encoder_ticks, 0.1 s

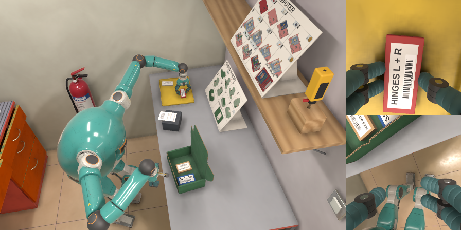R joints 95 86 -39 122 -63 88 -26, 417 -188 168, 0 35 -94, 0 -94 -35, 39, tips 0 -29 145, 12 28 146, -12 28 147. L joints 123 114 -114 85 -76 74 12, 407 625 23, -2 5 -100, 95 32 0, 35, tips 0 25 145, 12 -27 146, -12 -28 146. Torso joints 359. Base. Camera 708 -869 1404, -17 66 -73, 98 20 -5
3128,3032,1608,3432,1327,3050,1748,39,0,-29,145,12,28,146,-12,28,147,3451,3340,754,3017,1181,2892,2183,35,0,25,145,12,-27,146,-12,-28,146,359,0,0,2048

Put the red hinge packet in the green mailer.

3127,3033,1609,3433,1328,3049,1747,40,0,-29,146,12,28,147,-12,28,147,3474,3363,817,3044,1157,2971,2198,20,0,16,143,12,-19,144,-12,-21,144,359,0,0,2048
